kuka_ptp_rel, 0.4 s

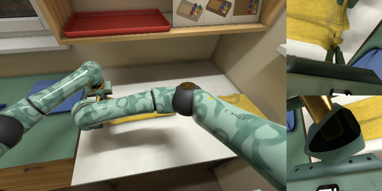R joints 79 -9 -97 79 72 -101 124, 486 121 823, 48 1 -88, 2 -100 0, 7. L joints 70 20 -67 75 84 -104 -98, 600 129 821, 19 1 -98, -3 100 1, 9. Torso joints 285. Base. Head -9 49. Camera 165 -11 1318, 65 -10 -75, -15 -99 0

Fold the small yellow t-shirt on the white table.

R: PTP_REL {A1 2.88, A2 5.50, A3 1.76, A4 8.99, A5 3.55, A6 -3.08, A7 -0.36}
R: GRIP(6.3)
L: PTP_REL {A1 2.84, A2 -1.57, A3 -0.33, A4 1.47, A5 3.69, A6 -5.23, A7 8.19}
L: GRIP(6.3)
